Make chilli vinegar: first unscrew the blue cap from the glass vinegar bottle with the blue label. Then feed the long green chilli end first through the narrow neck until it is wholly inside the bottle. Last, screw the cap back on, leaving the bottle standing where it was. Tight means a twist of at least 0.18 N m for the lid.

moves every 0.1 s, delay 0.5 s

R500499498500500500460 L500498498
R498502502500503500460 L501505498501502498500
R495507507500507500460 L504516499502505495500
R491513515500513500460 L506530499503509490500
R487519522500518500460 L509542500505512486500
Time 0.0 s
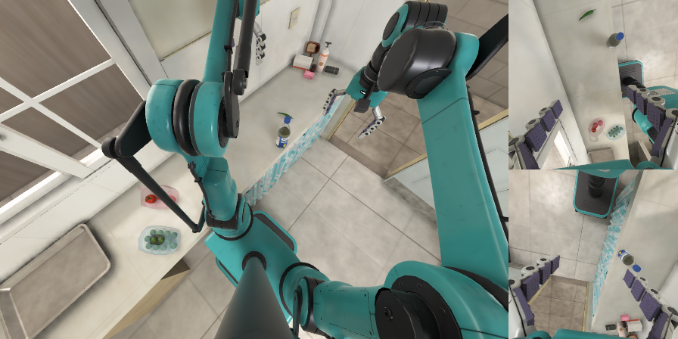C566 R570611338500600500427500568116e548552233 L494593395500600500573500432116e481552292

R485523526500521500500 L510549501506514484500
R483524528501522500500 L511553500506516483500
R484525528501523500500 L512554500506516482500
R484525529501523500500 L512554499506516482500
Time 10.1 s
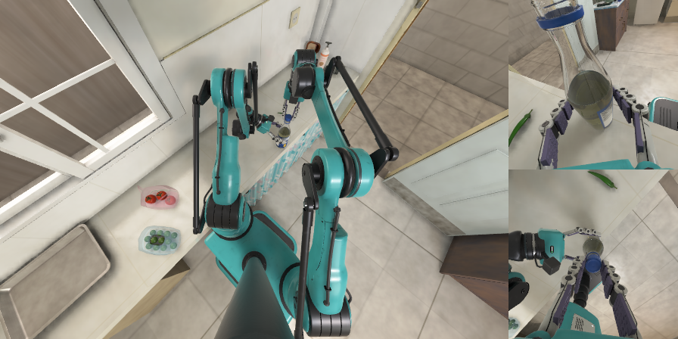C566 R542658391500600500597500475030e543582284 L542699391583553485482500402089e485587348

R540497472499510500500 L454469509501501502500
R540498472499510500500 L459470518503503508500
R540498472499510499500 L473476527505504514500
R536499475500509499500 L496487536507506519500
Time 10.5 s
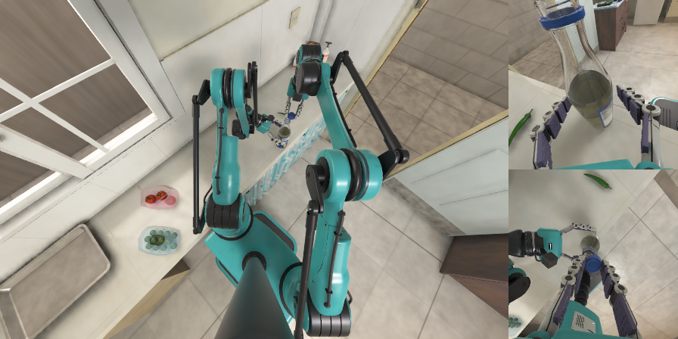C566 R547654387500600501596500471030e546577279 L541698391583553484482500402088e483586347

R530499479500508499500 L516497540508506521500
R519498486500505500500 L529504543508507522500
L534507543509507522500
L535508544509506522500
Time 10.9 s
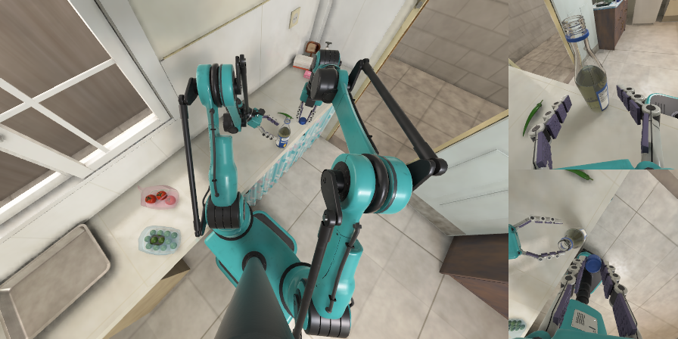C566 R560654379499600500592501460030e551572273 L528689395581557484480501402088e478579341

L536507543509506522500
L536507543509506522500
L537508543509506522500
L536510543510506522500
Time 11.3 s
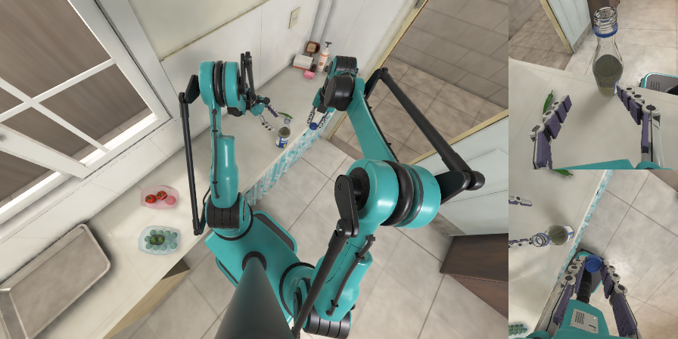C566 R569654373500600500588500452030e552569269 L531689409564575484472503404088e485578341

L536513542510507522500
L533519540510507522500
L530527535509507522500
L522534526509506520500
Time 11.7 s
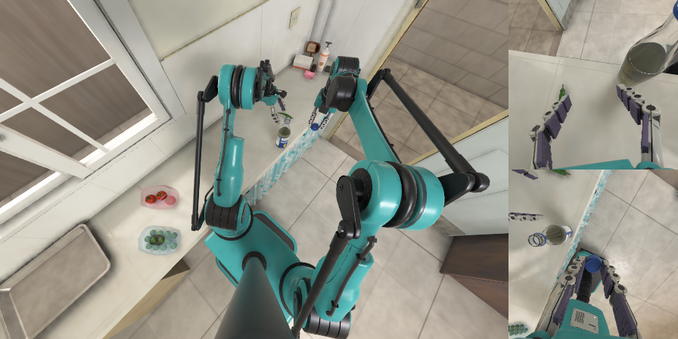C566 R569654373500600500588500452030e552569269 L542692423542590487464503407088e496584344

L515536516508505516500
L508531508506503511500
L504523502
hold
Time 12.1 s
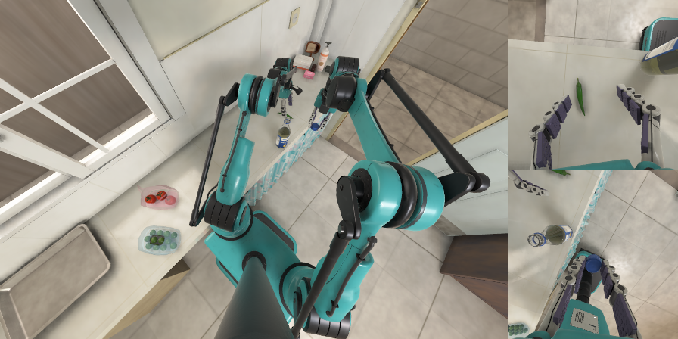C566 R569654373500600500588500452030e552569269 L553697437518598493456502410088e508599350

L501505499
hold
hold
hold
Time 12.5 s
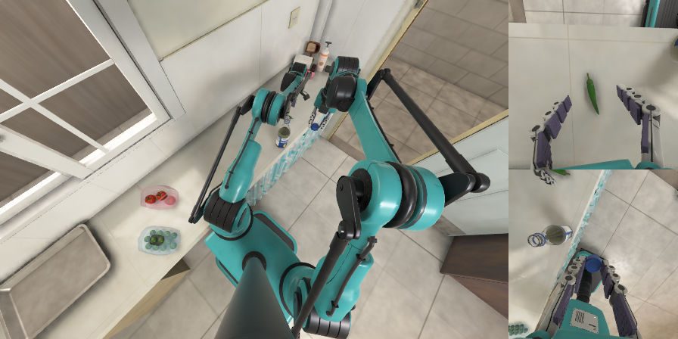C566 R569654373500600500588500452030e552569269 L557708443501600499451500413088e514610352

hold
L501506500500500500460
L501515502
L501520502
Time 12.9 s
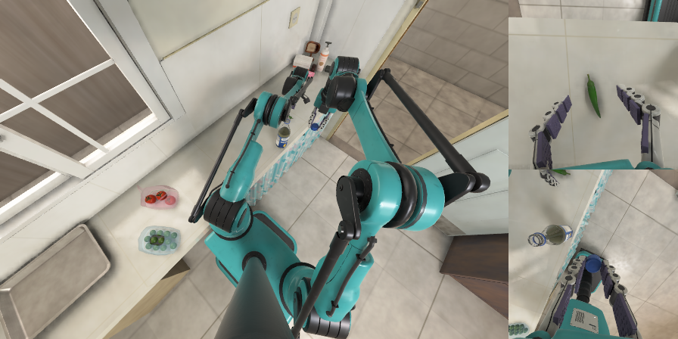C566 R569654373500600500588500452030e552569269 L558711443500600500451500413088e515611352

R500499499 L501518501
L500511499
hold
hold
hold
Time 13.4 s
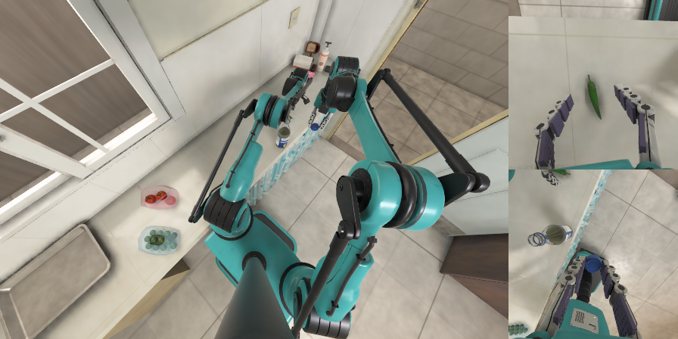C566 R569654373500600500588500452030e552569269 L558714444500600500451500413058e515615353

L500498499
hold
L500498499500501500466
L500497499
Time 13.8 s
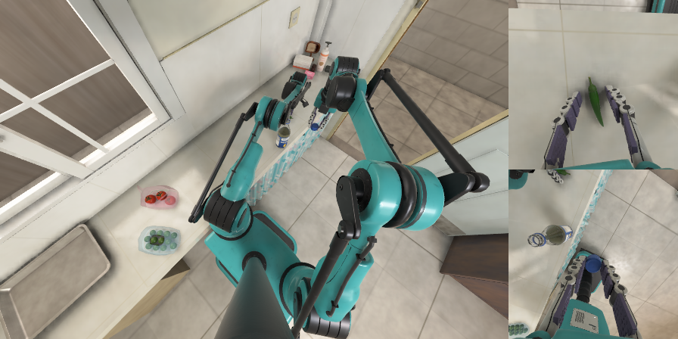C566 R569654373500600500588500452030e552569269 L558718444500600500451500413048e515617354

hold
hold
L500497498
hold
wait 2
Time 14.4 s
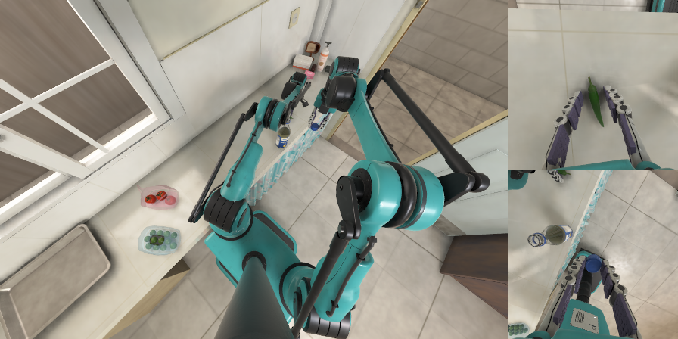C566 R569654373500600500588500452030e552569269 L558718444500600500450500413021e515618354

hold
hold
L500484499
L500470499500499499500
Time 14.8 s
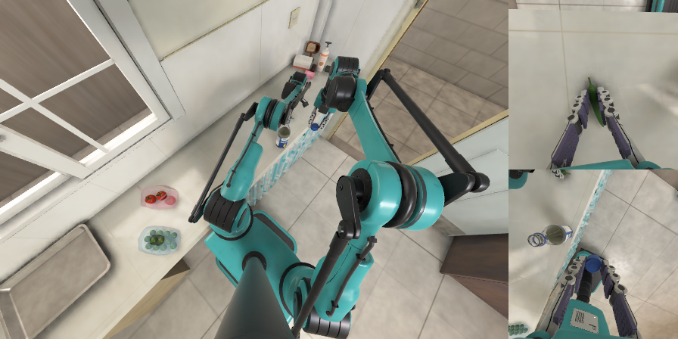C566 R569654373500600500588500452030e552569269 L558718444500600500450500413016e515617354

L500454498499499495500
L500446498497498491500
L500442496495498485500
L500443494493498481500
L499445491492497478500
L498445488492497477500
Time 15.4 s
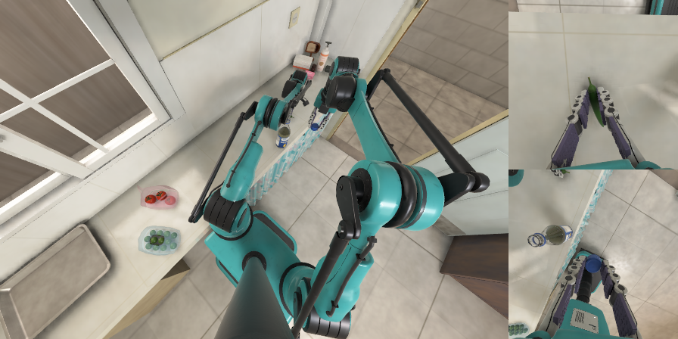C566 R569654373500600500588500452030e552569269 L558713444500600500451500413016e514612353

L496446484492497477500
R500498498 L495447480492497477500
L493449476492497476500
L491451473492497476500
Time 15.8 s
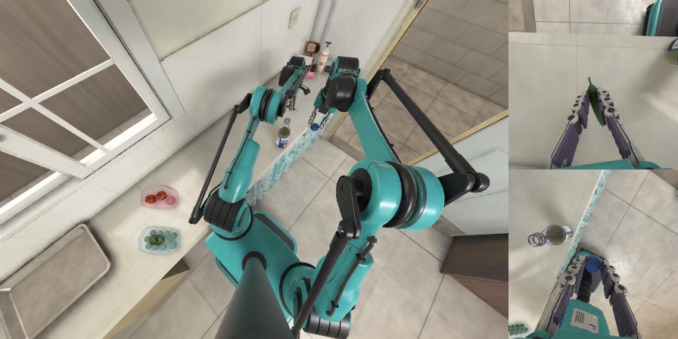C566 R569654373500600500588500452030e552569269 L558695443516598494453503412016e508601351

L490452471492497476500
L490453470491497477500
L490453470491497477500
L490453470491497477500
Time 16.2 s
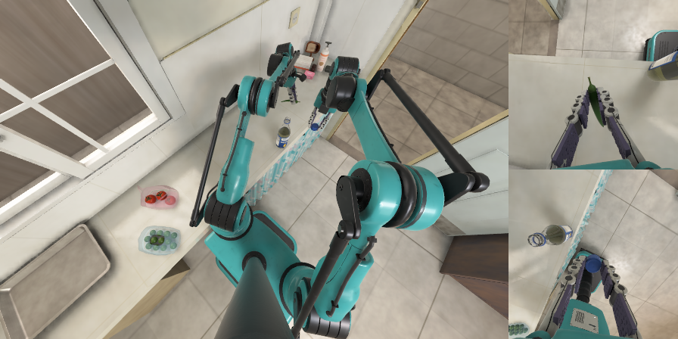C566 R569654373500600500588500452030e552569269 L557678438541590487457506410016e500590347

L490453469492498476500
L490454468492498476500
L488457465492498477500
L487461462491498477500
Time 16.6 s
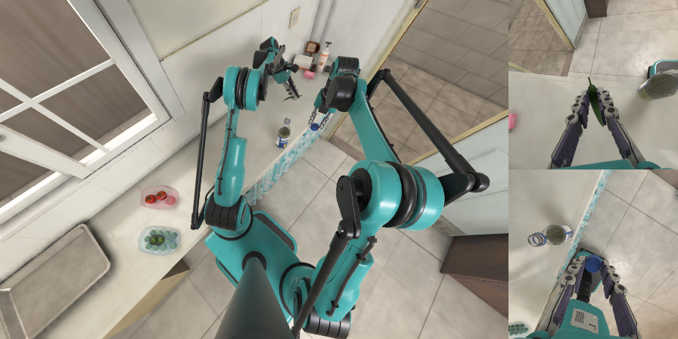C566 R569654373500600500588500452030e552569269 L554663429563575482463509408016e492580341

L484468458491497477500
L483475454491497477500
L481485450492498477500
L481493450493498479500
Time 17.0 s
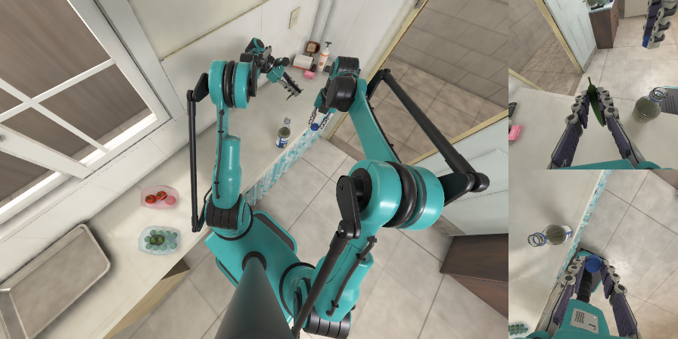C566 R569654373500600500588500452030e552569269 L551648420581554478468509406016e486573335

L483500455495499485500
L487503464
L492503477
hold
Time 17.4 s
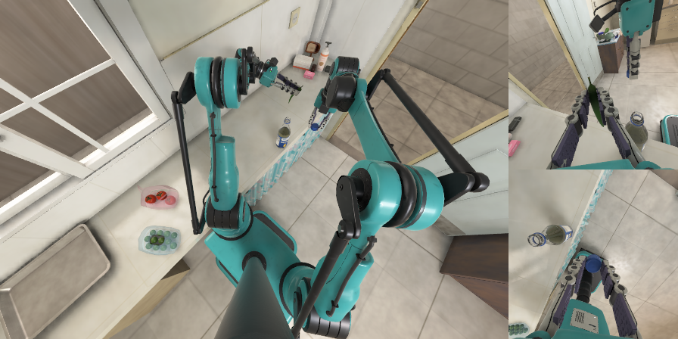C566 R569654373500600500588500452030e552569269 L546639407593530478474508404016e481568330

hold
L500499497
hold
hold
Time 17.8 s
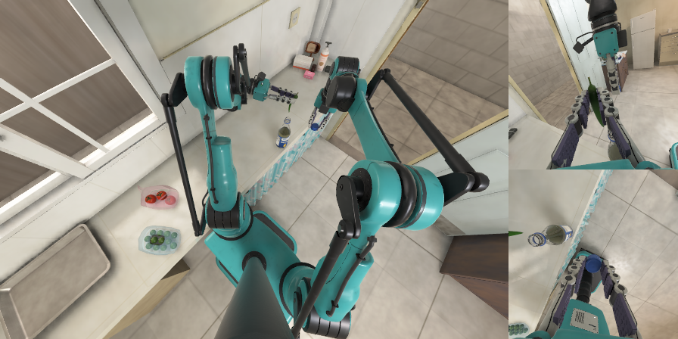C566 R569654373500600500588500452030e553569269 L541639393597513479478506403016e479567328

hold
L500503498
L500509498500501499500
L501515498
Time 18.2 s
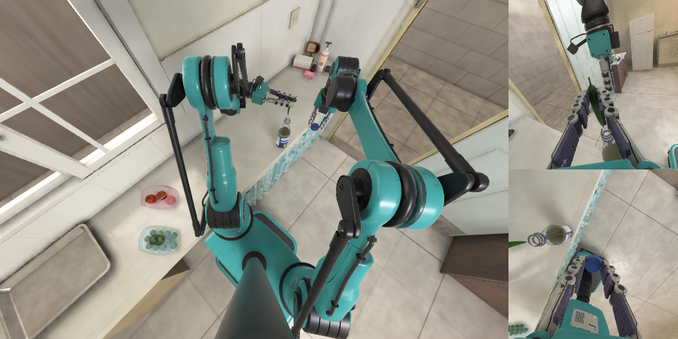C566 R569654373500600500588500452030e552569269 L540639392597513478477506403016e479567328

L501519498
L502522498
L502523498
L501523498
L500523498
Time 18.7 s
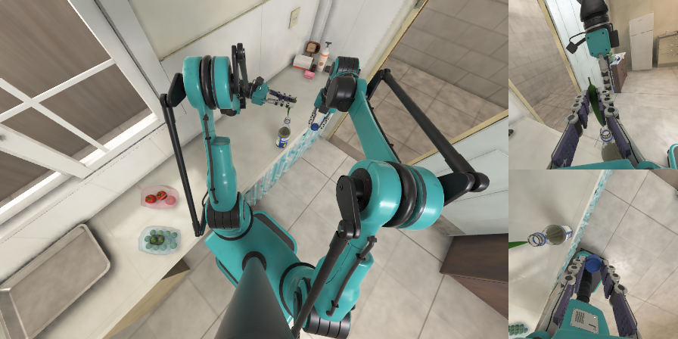C566 R569654373500600500588500452030e552569269 L540641391597513477476506403016e479568330

L500523498
L500523499
L500520499
L500516499
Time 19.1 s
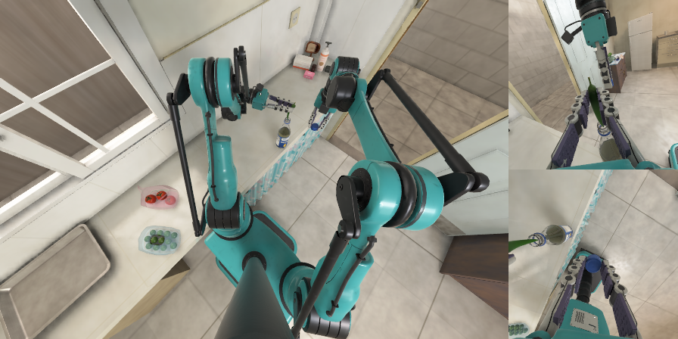C566 R569654373500600500588500452030e552569269 L540649391597512477476506403016e479573336

L500510498
hold
hold
hold
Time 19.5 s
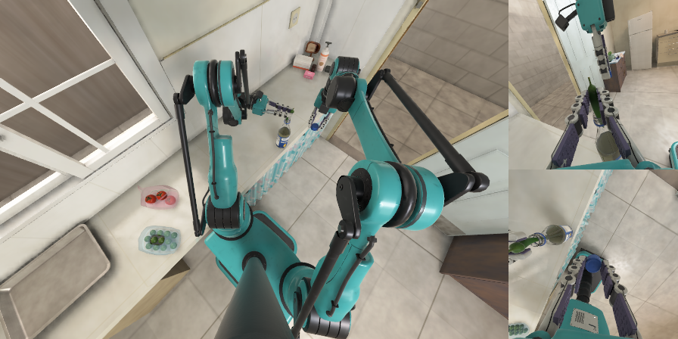C566 R569654373500600500588500452030e552569269 L540657391597512477476506403016e479578341

hold
L500498499500499500540
L500498499500499500540
L500498499500500500540
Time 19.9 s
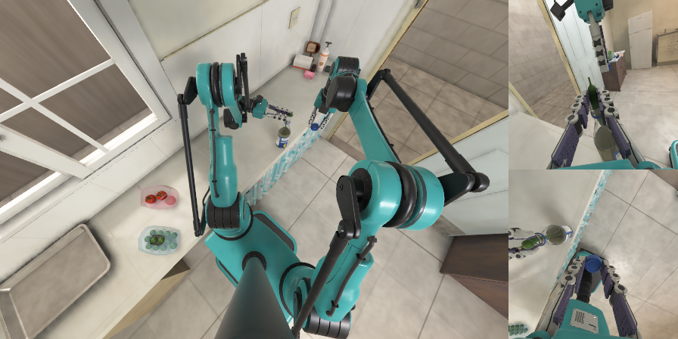C566 R569654373500600500588500452030e552569269 L540661391597512477476506403016e479580342

L500498498500500500540
L500498498500500500540
L500498498500500500540
L500498499500500500538
hold
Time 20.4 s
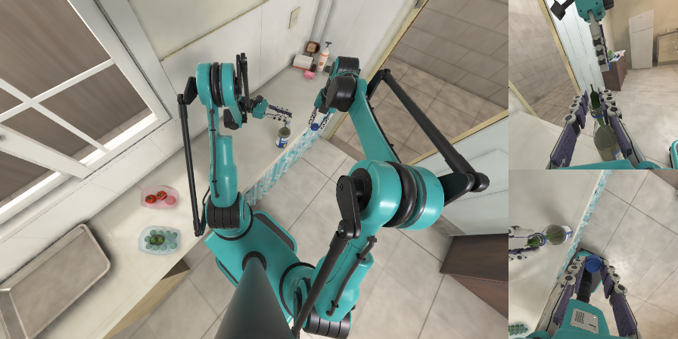C566 R569654373500600500588500452030e552569269 L540661391597512478477506403044e479579342

hold
hold
hold
hold
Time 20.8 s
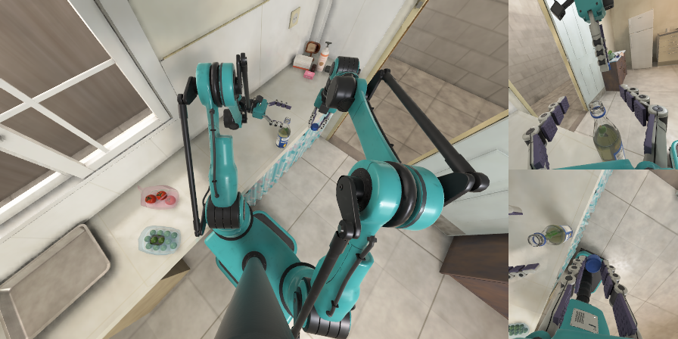C566 R569654373500600500588500452030e552569269 L540661391597512477477506403112e479579342

R491497504500499500500 L500510498501502503500
R481497511500498500500 L499523498501504506500
R468496520500496500500 L500540499502506511500
R460496526500495500500 L500551499502508514500
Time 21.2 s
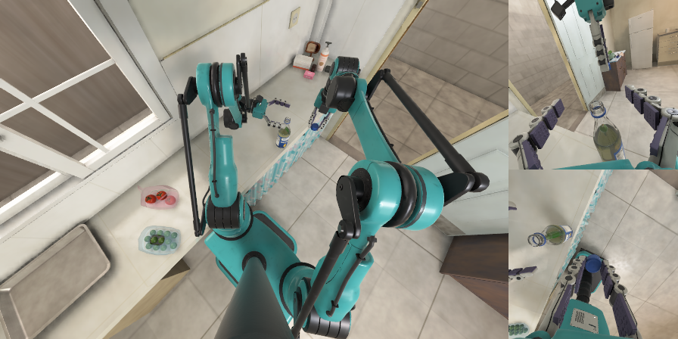C566 R569654373500600500588500452030e552569269 L540661391597512477477506403112e479579342

R455495528501494500500 L501558499503509516500
R454495528501494500500 L502559498503509517500
R455499527501495500500 L504557497503509516500
R460503524501495500500 L505552497502508515500
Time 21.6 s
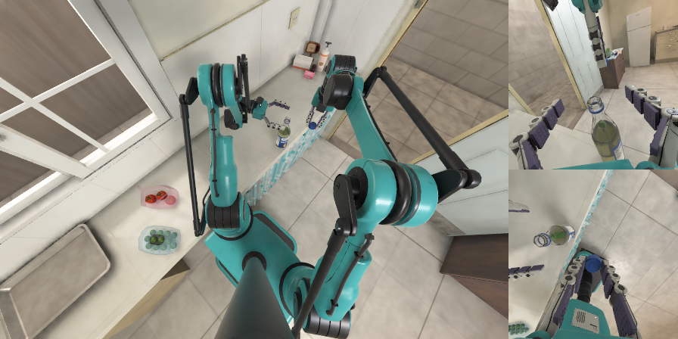C566 R564654376500600500589500454030e551571272 L540667391595517474473505404112e479582345

R471510517 L504542498
R484513509 L503529498501503506500
R493510502500499501500 L502515498
hold
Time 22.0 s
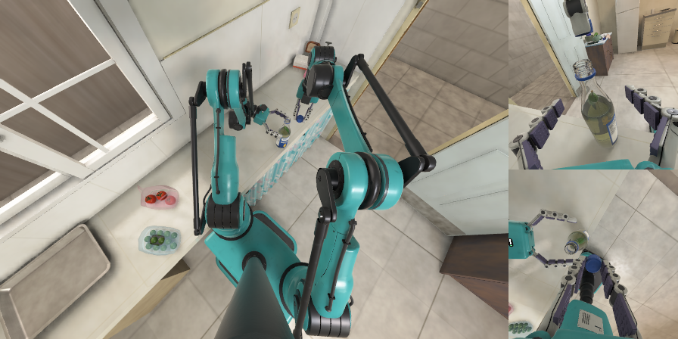C566 R550653386500600500591499460030e546577279 L541687391588534466463502407112e482591351

L501501498
hold
hold
hold
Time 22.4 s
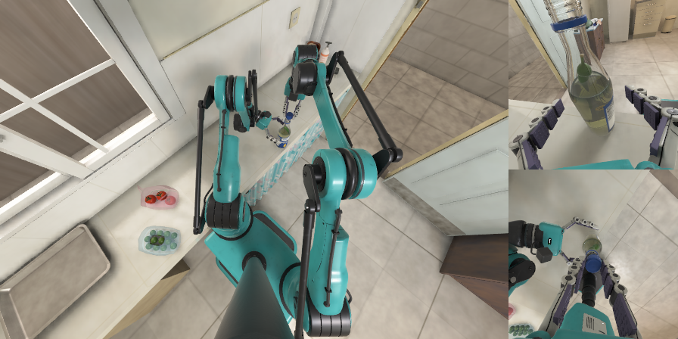C566 R542657390500600500593500462030e543581283 L542699390583542462458500409112e485597354

L500498498500500500460
L500498498500500500460
L500498498500500500460
L500498499500500500460
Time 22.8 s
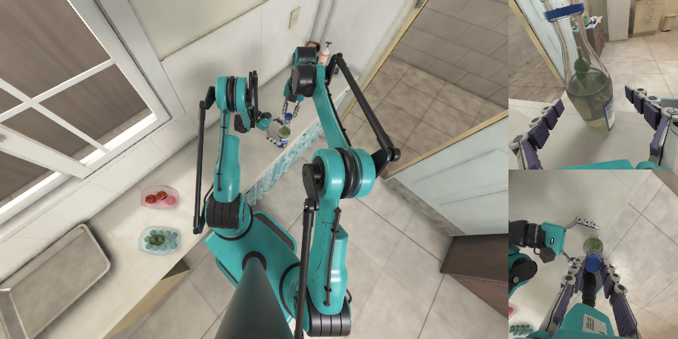C566 R542657390500600500593500463030e543582283 L543699391582542462458500409112e485597354

L500498499500500500460
L500498499500500500460
L500498499500500500460
L500498498500500500490
L500498498500500500490
